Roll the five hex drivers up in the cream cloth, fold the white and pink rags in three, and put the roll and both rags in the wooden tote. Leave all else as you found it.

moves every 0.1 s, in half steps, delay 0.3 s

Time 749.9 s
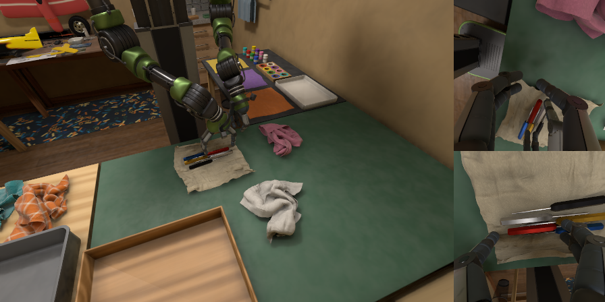C544 R487638395496600498406495466101t500441646i512559646m488558647e406553436 L508633420500600500554500416022t500520645i512481647m488481646e491549516

R462490480502514494500
R477494488
hold
R496498499
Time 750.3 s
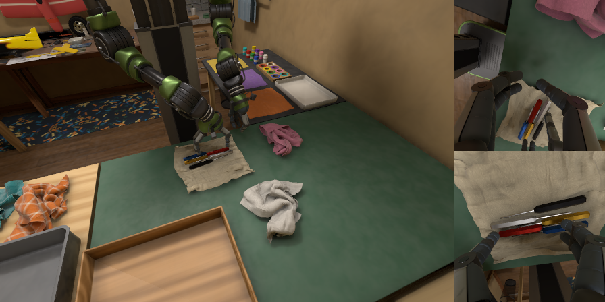C544 R480635391499600499404499474101t500441646i512559646m488558647e400554438 L508633420500600500554500416022t500520645i512481647m488481646e491549516

hold
hold
R521504505497496509500
R543508509493490519500
R563510514493486525500
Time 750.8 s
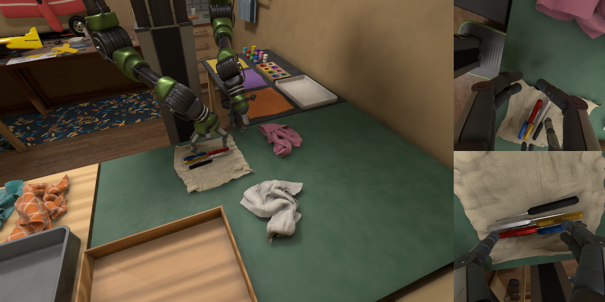C544 R478635390500600500403500476101t500441646i512559646m488558647e398554440 L508633420500600500554500416022t500520645i512481647m488481646e491549516

R565512514493486527500
R549516511495490520500
R525522507
R508526503
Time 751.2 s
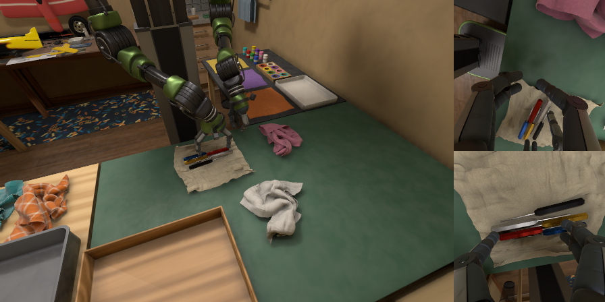C544 R483636391492600497404491472101t500441646i512559646m488558647e405553436 L508633420500600500554500416022t500520645i512481647m488481646e491549516

R497526503
R494518500
R490510499
R487502495
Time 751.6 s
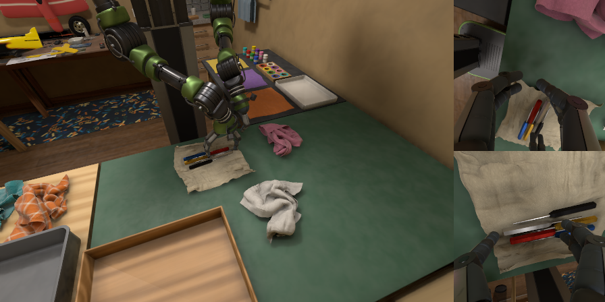C544 R490640392483598495407482469101t500441646i512559646m488558647e414550432 L508633420500600500554500416022t500520645i512481647m488481646e491549516

R484500497
R484498497
R486496497
R492488497
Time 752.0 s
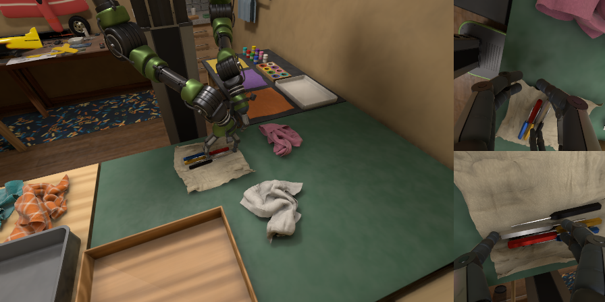C544 R489642392483598495407483469101t500441646i512559646m488558647e414550431 L508633420500600500554500416022t500520645i512481647m488481646e491549516

R497478501
R503468503
R507466505
R505474504
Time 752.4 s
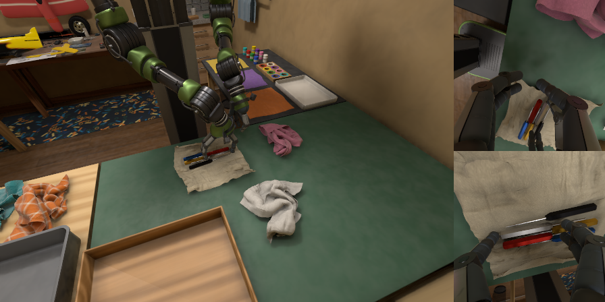C544 R487641391483598495407483469101t500441646i512559646m488558647e412551432 L508633420500600500554500416022t500520645i512481647m488481646e491549516

hold
hold
hold
hold
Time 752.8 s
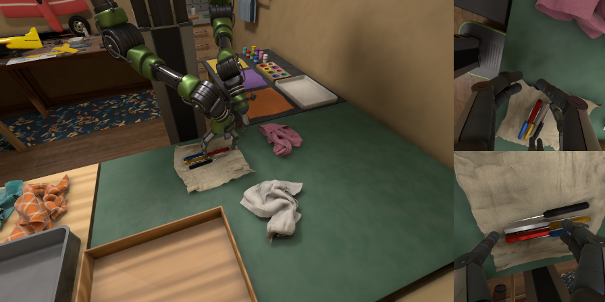C544 R488637391484598495407483469101t500441646i512559646m488558647e411551433 L508633420500600500554500416022t500520645i512481647m488481646e491549516

R494498498501494498500t500508500i500495500m500495500
R489498496501486496500t500509500
R480498491502476494500t500504500i500495500
R474498489505468493500t500504500i500495500m500495500
R469498485505462493500i500495500m500495500
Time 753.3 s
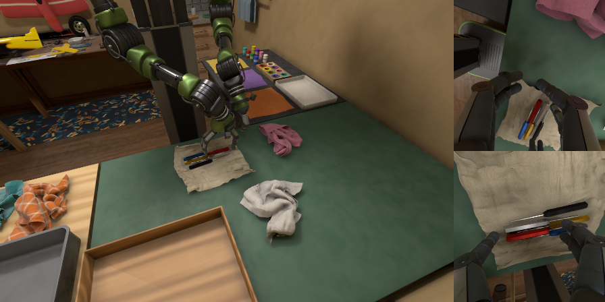C544 R488636391484598495407483468098t500442646i512558646m488558647e411551433 L508633420500600500554500416022t500520645i512481647m488481646e491549516

R467498484507460492500t500501500i500499500m500499500
R467498484507460492500t500505500i500496500m500497500
R467498484507460492500t500501500i500498500m500499500
R467498484507460492500t500505500i500495500m500495500
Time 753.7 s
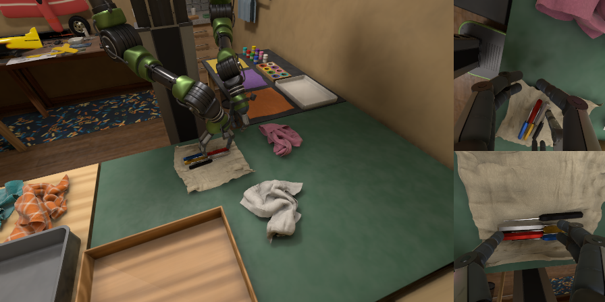C544 R484636389488599494413487453085t500449646i512551646m488551647e409551433 L508633420500600500554500416022t500520645i512481647m488481646e491549516

R467496484507460492500t500498500i500500501m500499500
R469496485507460492500i500501500
R469496485506458494500
R471498486504458495500
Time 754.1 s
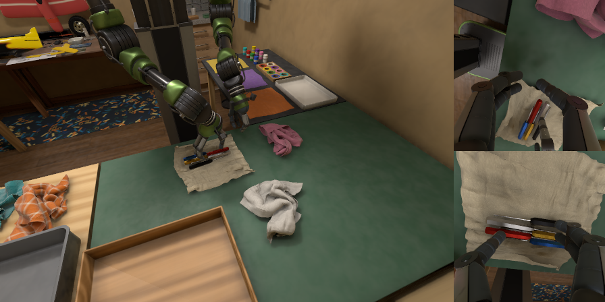C544 R479636386494600496425493434080t500452646i512548646m488549647e408551431 L508633420500600500554500416022t500520645i512481647m488481646e491549516

R475498487504456495500
R481500489503456497500
R486500491503454499500
R487500493500452500500
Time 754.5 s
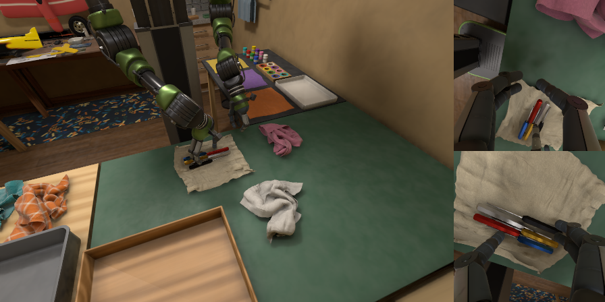C544 R474635384499600499443498418081t500450646i512549647m488548647e408551428 L508633420500600500554500416022t500520645i512481647m488481646e491549516

R488498492499450502500
R487500493499450502500
R489500494499452502500
R489500494500452500500
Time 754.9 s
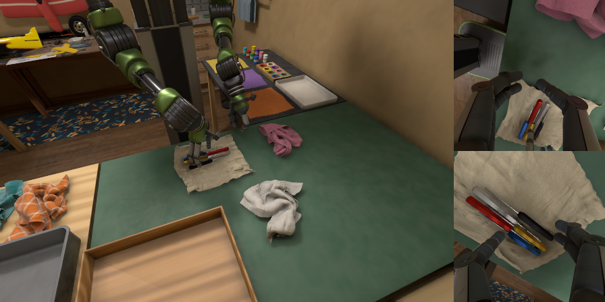C544 R472636382500600500466500406082t500450646i512549646m488548647e410550425 L508633420500600500554500416022t500520645i512481647m488481646e491549516

R489500494500452500500
R489500494502452501500
R487500493502452501500
R490498492500452500500
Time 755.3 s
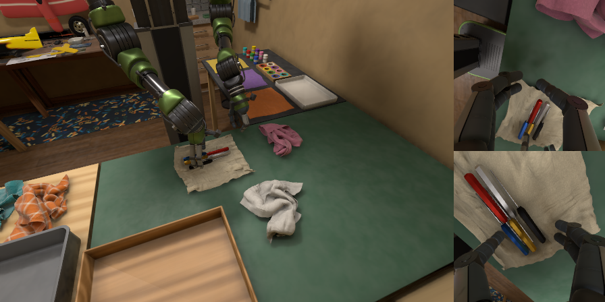C544 R470636381500600499493499400082t500450646i512549646m488548647e413548422 L508633420500600500554500416022t500520645i512481647m488481646e491549516

R489498494500450500500
R489500494499450502500
R490500492499452502500
R487500493499452502500
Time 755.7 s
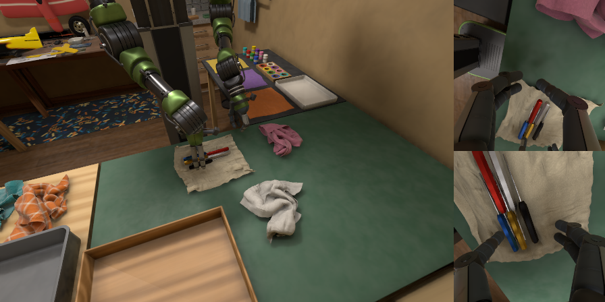C544 R468636379500600500521500402082t500450646i512549646m488548647e416546419 L508633420500600500554500416022t500520645i512481647m488481646e491549516

R487500493500452500500
R487500493500450500500
R489500494500450500500
R491500495500452500500
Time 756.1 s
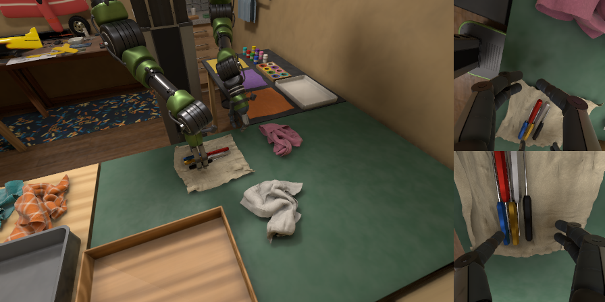C544 R467636378500600500547500412082t500450646i512549646m488548647e419545418 L508633420500600500554500416022t500520645i512481647m488481646e491549516

R492500497500452500500
R494498500500452500500
R495498502499452502500
R496498505497452501500
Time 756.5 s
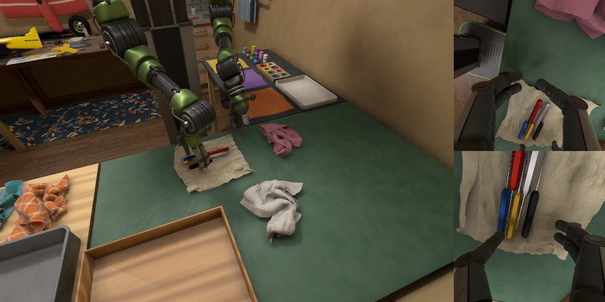C544 R465636377500600500570500428082t500450646i512549646m488548647e420545418 L508633420500600500554500416022t500520645i512481647m488481646e491549516

R496500505498452499500
R495500507500450500500
R495498507500450500500
R496498505500452500500
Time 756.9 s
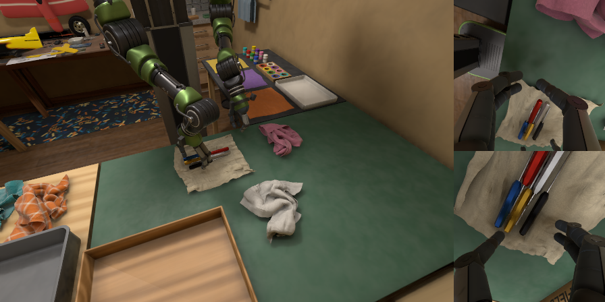C544 R465636377500600500587500450082t500450646i512549646m488548647e421545420 L508633420500600500554500416022t500520645i512481647m488481646e491549516

R498498506500452500500
R498500506500452500500
R498500506499452502500
R498498506498452499500
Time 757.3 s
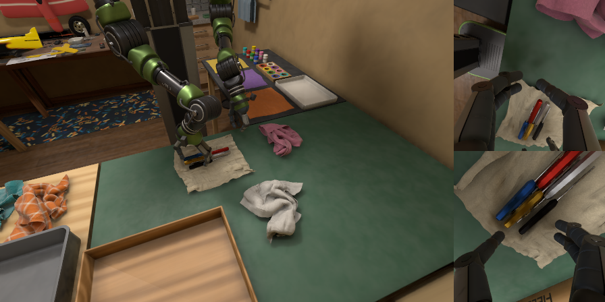C544 R464636377500600500597500476082t500450646i512549646m488548647e419547423 L508633420500600500554500416022t500520645i512481647m488481646e491549516

R495498507500450500500
R495500507500450500500
R496500505500452500500
R496500505500452500500
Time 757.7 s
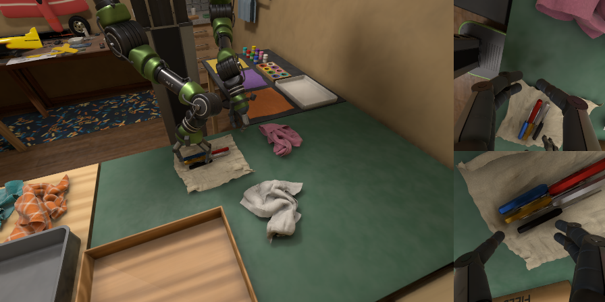C544 R464636378500600500600500503082t500450646i512549646m488548647e417548426 L508633420500600500554500416022t500520645i512481647m488481646e491549516

R498498506498452499500
R498498506498452499500
R498498506498452499500
R498500506500450500500
